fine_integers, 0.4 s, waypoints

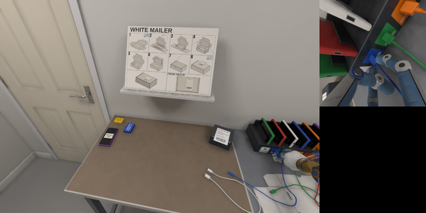R 605 -399 51, 82 0 -58, -58 1 -82, 24, tips 0 28 102, 14 7 148, -14 8 146. Base. Camera 26 165 721, 79 13 -60, 17 -99 0
60509,-39872,5127,-16385,16528,-8547,2409,0,2833,10210,1448,687,14798,-1352,814,14638,0,0,0

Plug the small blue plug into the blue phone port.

58801,-39536,7653,-16514,16429,-8466,2308,0,2795,10237,1274,688,14528,-1240,832,14563,22,-1,5
